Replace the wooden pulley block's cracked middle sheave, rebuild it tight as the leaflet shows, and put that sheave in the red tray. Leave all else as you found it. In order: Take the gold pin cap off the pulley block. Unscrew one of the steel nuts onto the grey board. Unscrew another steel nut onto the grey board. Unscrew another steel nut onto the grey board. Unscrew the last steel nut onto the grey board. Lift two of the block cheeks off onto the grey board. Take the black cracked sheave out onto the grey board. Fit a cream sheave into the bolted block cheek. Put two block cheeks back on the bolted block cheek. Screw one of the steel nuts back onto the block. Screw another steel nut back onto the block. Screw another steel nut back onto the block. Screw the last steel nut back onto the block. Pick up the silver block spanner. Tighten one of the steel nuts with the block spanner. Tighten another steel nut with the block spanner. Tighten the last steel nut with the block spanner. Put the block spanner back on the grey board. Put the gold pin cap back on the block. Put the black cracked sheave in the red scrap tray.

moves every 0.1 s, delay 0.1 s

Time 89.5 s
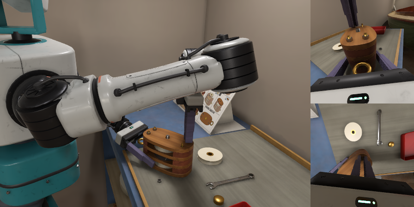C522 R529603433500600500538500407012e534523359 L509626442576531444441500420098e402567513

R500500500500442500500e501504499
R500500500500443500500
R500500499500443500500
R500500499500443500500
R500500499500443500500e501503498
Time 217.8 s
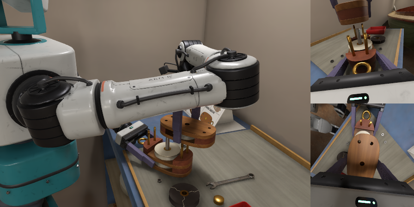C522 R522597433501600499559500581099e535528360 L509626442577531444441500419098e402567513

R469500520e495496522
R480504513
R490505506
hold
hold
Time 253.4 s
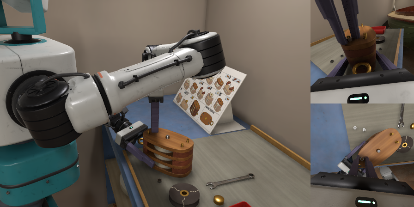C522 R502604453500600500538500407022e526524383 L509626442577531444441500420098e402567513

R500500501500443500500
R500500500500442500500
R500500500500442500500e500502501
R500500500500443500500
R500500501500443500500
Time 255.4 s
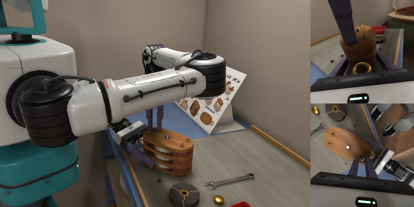C522 R501604453500600500401500514022e528534383 L509626442577531444441500420098e402567513

R500500500
R501499500500500500500
hold
R500500500
R500501500500500500478
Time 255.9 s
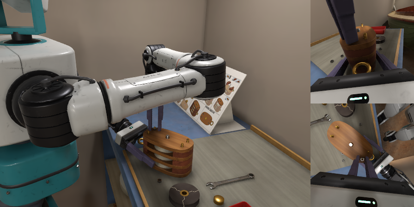C522 R502604453500600500401500510022e528534382 L509626442577531444441500420098e402567513

hold
R500500500
hold
hold
hold
R500500500500504500500
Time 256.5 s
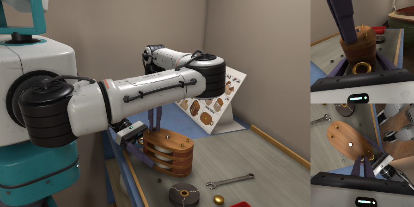C522 R501604453500600500400500510012e528534382 L509626442577531444441500419098e402567513

R500500500500524500500
R500500500500544500500
R500500500500553500500e499494501
R500500500500556500500
R501500500500556500500
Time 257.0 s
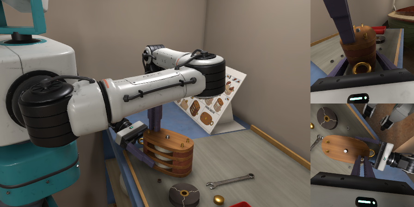C522 R501604453500600500428500569012e528533382 L509626442577531444441500419098e402567513

R501500500500555500500
R501500500500556500500
R501500500500556500500
R501500499500556500500
R501500499500556500500e499492500
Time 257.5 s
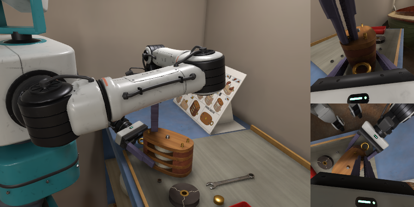C522 R501604453500600500525500597012e528531382 L509626442577531444441500419098e402567513

R501500499500555500500
R501500499499555500500
R501500499499556500500
R500500499500556500500
R500500499500556500500
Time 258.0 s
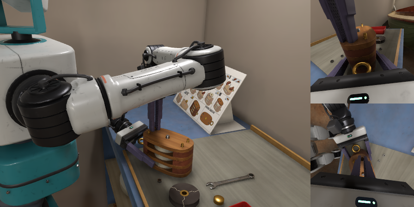C522 R502604453500600500597500526012e527528383 L509626442577531444441500419098e402567513

R500500499499555500500
R500500498499555500500e498493501
R500500499500556500500
R500500499500556500500
R499500499499556500500
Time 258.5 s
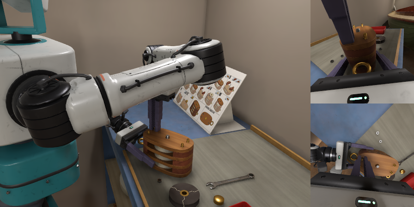C522 R502604453500600500570500429012e527525383 L509626442577531444441500419098e402567513

R499500499499556500500
R499500499500556500500e497490501
R499500499500556500500
R499500499500552501500
R499500500500533501500
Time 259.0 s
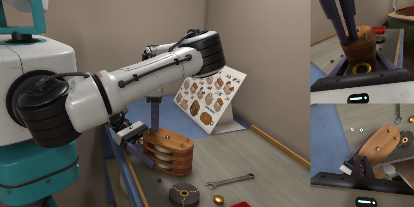C522 R502604453500600500465500406012e525521383 L509626442577531444441500420098e402567513

hold
hold
hold
R499500500500501500514
R499500500500501500511
hold
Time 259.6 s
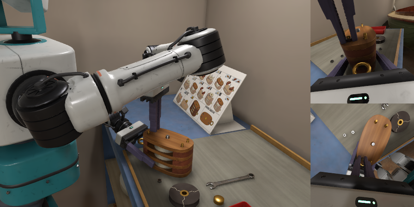C522 R502604453500600500456500410012e525521383 L509626442577531444441500420098e402567513

hold
hold
hold
R501494499500496500500
R501484496500488500500
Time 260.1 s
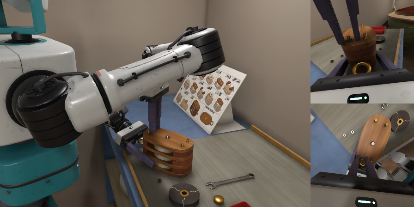C522 R501604453500600500456500410023e525521383 L509626442577531444441500420098e402567513

R502481488500476500500
R503488476500462500500
R504495468499453500500
R504499466499450500500
R504500466500450500500
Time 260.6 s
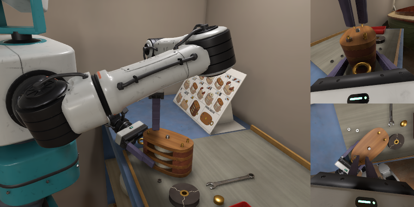C522 R503598441500600500518500402023e530520370 L509626442577531444441500420098e402567513

R504500465500450500500e509503467
R504501466499450500500e507502468
R503504466499451500500
R503511469499451500500
R503520474499450500500
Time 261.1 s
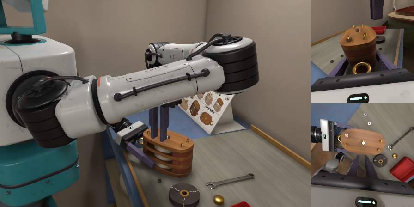C522 R505599423500600501590500457023e535524352 L509626442577531444441500420098e402567513

R502527482499450500500
R501531491499450500500e503516495
R500534497500450500500e502515501
R500535499500450500500e502517503
R500532500500454500500e501516505
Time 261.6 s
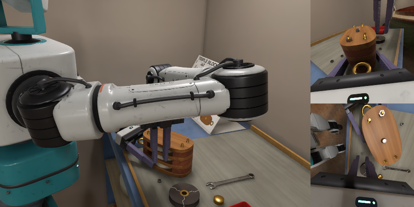C522 R506617416500600500582500557023e536534349 L509626442577531444441500420098e402567513

R501527501500461500500e501511504
R500519500500473500500e500509504
R500508500500487500500
R500502500
hold
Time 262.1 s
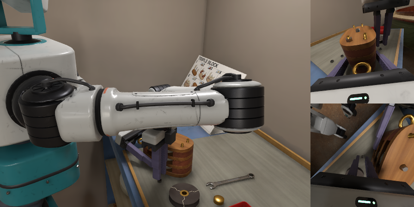C522 R506626416500600500551500586023e537538351 L509626442577531444441500420098e402567513

hold
R500507500
R500514501
R500514501
R500509500
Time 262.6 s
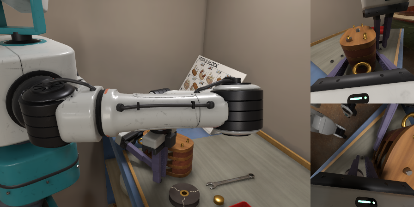C522 R506630416500600500552500586023e537540352 L509626442577531444441500420098e402567513

R500504500
R500502500
hold
hold
R500500500500500500477
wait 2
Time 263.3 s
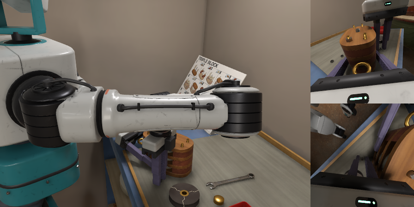C522 R506631416500600500552500586023e537541352 L509626442577531444441500420098e402567513

hold
hold
hold
R500498500500499500500
R500489500500493500500
R500477500500485500500
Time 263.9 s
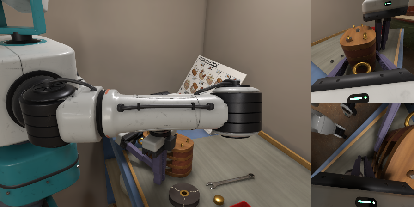C522 R506630416500600500550500587012e537540352 L509626442577531444441500420098e402567513

R500465500500472500500
R500457500500460500500
R501454500499455500500e498476494
R504455502499454500500e497478497
R513460507499454500500e497483499
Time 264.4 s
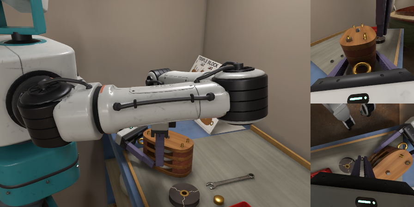C522 R506609416501600501487499599012e536528348 L509626442577531444441500420098e402567513

R523467512499454500500e498489501
R532480516499454500500e499496507
R536494519500456500500
R529505514500466500500
R517510509500478499500
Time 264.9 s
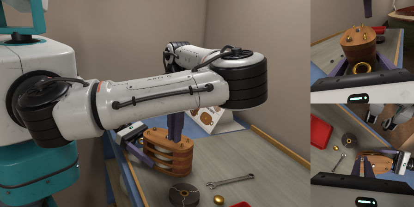C522 R520597424499600500418499557012e536527351 L509626442577531444441500420098e402567513

R507507504501489498500
R502503501
R501500500
hold
R500501500
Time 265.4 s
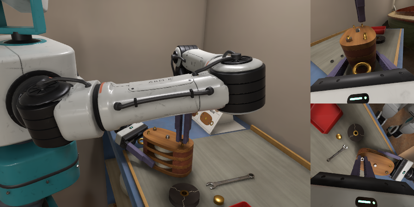C522 R523600426500600500410500544012e536529351 L509626442577531444441500420098e402567513

R500504500
R501507499
R501508499
R500508499
R500505500
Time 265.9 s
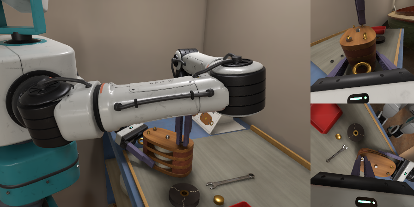C522 R524603425500600501410500545012e536530351 L509626442577531444441500419098e402567513

R501502500
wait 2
R501502500500523500500
R501502500500547500500e499495502
R501502500500556500500
R501502500500556500500
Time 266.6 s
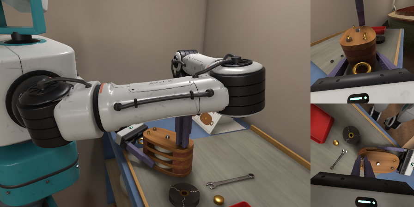C522 R523603425500600500438500579012e536529351 L509626442577531444441500419098e402567513

R501502499500556500500
R501502499500556500500
R501502499500556500500e499495501
R501502499500557500500
R501502499500557500500
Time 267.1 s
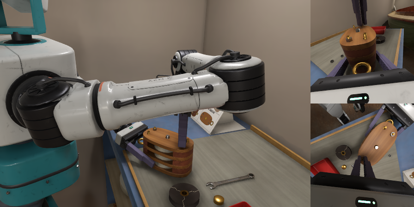C522 R523603426500600500538499593012e535527352 L509626442577531444441500419098e402567513

R501502499500556500500
R501502499500556501500e499495501
R501502499500556501500
R501502499499556500500
R500502498499557500500
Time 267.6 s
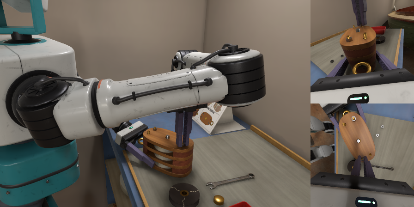C522 R524603426500600501599500513012e535525352 L509626442577531444441500419098e402567513

R500502498500557500500e498492501
R500502498499556500500
R500502499499556500500
R500501499499556500500
R500501499500556500500
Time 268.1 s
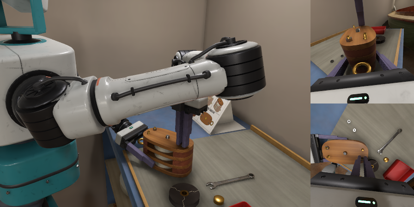C522 R524603426500600500560500420012e534522352 L509626442577531444441500419098e402567513

R500501499500556500500
R500501499500556501500e498493501
R500501499500556501500
R500501499500555500500
R500501500499551500500
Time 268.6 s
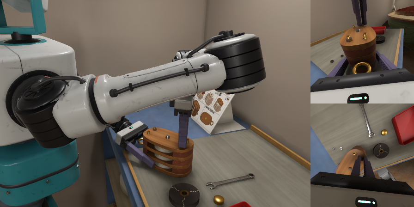C522 R524603425500600501459501409012e533519352 L509626442577531444441500419098e402567513

R500501500499532500500
R500501500500512500500
hold
hold
R500501500500499500514
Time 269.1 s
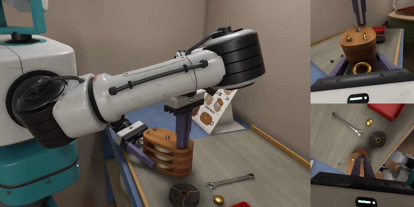C522 R524603425500600500427500432012e533518353 L509626442577531444441500420098e402567513

R500501500500499500510
hold
hold
hold
hold
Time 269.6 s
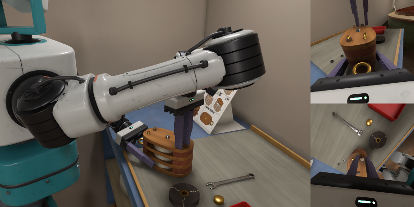C522 R524603425500600500427500431022e533518353 L509626442577531444441500420098e402567513

R500500500500496500500
R500500500500476500500e500500500
R500500500500454500500
R500500500500445500500
R500500500500443500500
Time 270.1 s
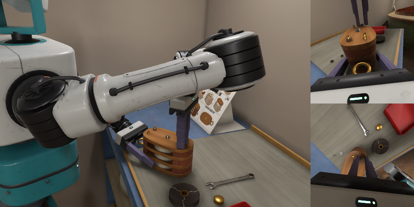C522 R524603425500600500476500403022e534520352 L509626442577531444441500420098e402567513

R501500501500442500500
R501500500500443500500e501504500
R500500500500443500500
R500500500500442500500
R500500500500442500500
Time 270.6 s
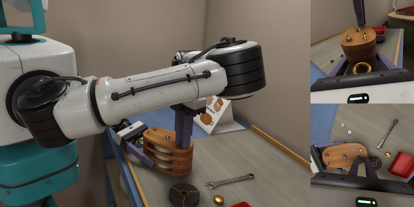C522 R524603425500600500575500434022e535523352 L509626442577531444441500420098e402567513

R501500500500443500500e501504499
R500500500500443500500
R500500500500443500500
R500500500500443500500e501504499
R500500500500442500500
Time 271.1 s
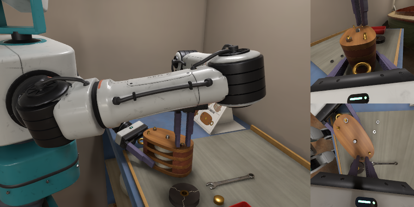C522 R524603425500600500593500536022e535526352 L509626442577531444441500420098e402567513

R500500500500442500500
R500500500500443500500e500502500
R500500500500443500500
R500500500499443500500
R500500500499443500500
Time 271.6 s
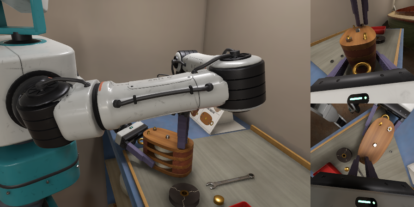C522 R524603425500600500511500599022e536528351 L509626442577531444441500420098e402567513

R500500501500442500500e500501501
R501500500500442500500
R500500500500443500500
R500500500500443500500
R500500500500446500500
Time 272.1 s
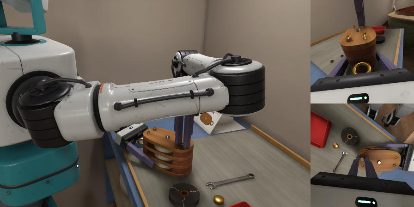C522 R524603425500600500417500556022e536530351 L509626442577531444441500420098e402567513

R500500500500467500500
R500500500500489500500
hold
hold
R500500500500500500478
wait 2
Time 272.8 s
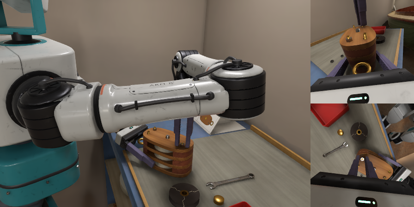C522 R524603425500600500404500529022e536531351 L509626442577531444441500420098e402567513

hold
hold
hold
R501500500500504500500
R501500500500524500500e499494502
R501500500500546500500
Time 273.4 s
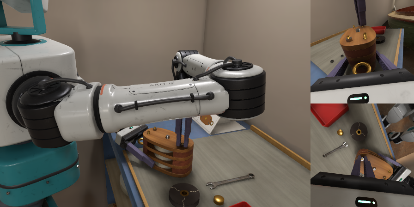C522 R524603425500600500406500535012e536530351 L509626442577531444441500419098e402567513

R501500500500556500500
R501500500500558500500
R501500500500558500500
R501500499500558500500e499494501
R501500499499558500500
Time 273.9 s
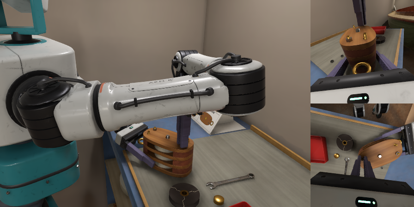C522 R524603426500600501484499599012e536528351 L509626442577531444441500419098e402567513

R501500499499557500500
R501500499500557500500
R501500499500558500500e499495500
R501500499499558500500
R500500499499558500500
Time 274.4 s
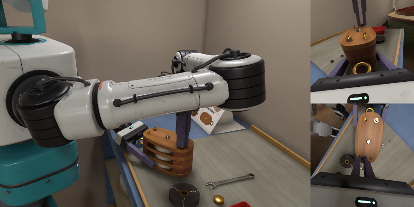C522 R524603426500600500580500560012e535526352 L509626442577531444441500419098e402567513

R500500498500558500500e499495499
R500500498500558500500
R500500498499558500500
R500500499499558500500e498492503
R500500499499558500500
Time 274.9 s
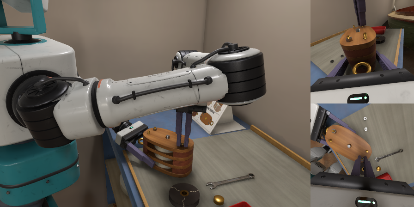C522 R524603426500600500590500456012e535524352 L509626442577531444441500419098e402567513

R500501499499557500500
R500501499500557500500
R500500499500558500500e498492500
R499501499500558501500
R499501499500557500500
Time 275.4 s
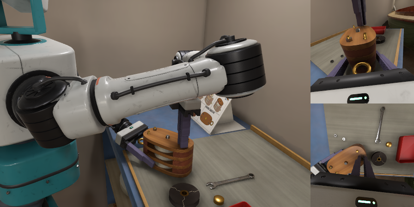C522 R524603425500600500502500400012e534520352 L509626442577531444441500420098e402567513

R500501500500557500500
R500501500500553501500e498493502
R500500500500533501500
R500500500500512500500
hold
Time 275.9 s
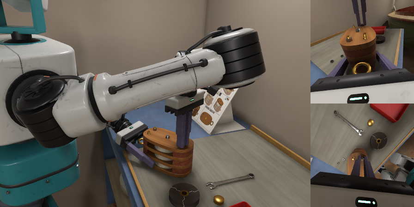C522 R524603425500600500427500432012e533518353 L509626442577531444441500420098e402567513

hold
R500500500500500500515
R500500500500500500510
hold
hold
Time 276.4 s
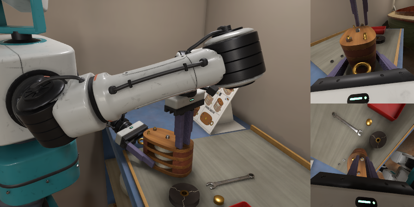C522 R524603425500600500427500432022e533518353 L509626442577531444441500420098e402567513

R500500500500495500500
R500500500500475500500
R500500500500454500500
R500501500500445500500
R500500501500443500500
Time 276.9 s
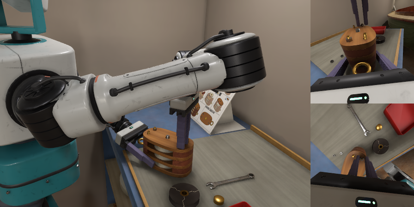C522 R524603425500600500476500403022e534520352 L509626442577531444441500420098e402567513

R500500500500443500500e501504500
R500500500500443500500
R500500500500443500500
R501500500500442500500
R501500500500442500500e501504499
